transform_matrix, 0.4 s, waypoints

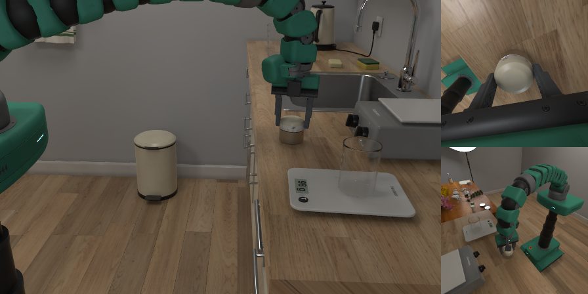R 717 232 51, 0 0 -100, 98 -20 0, 61. Camera 572 -812 417, -3 92 -39, 100 4 1
matrix: 0.201 0.980 -0.004 0.717 0.980 -0.201 -0.004 0.232 -0.005 -0.003 -1.000 0.051; gripper: 0.061

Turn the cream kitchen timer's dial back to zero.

matrix: -0.389 0.921 -0.010 0.717 0.921 0.389 -0.006 0.231 -0.002 -0.012 -1.000 0.042; gripper: 0.051
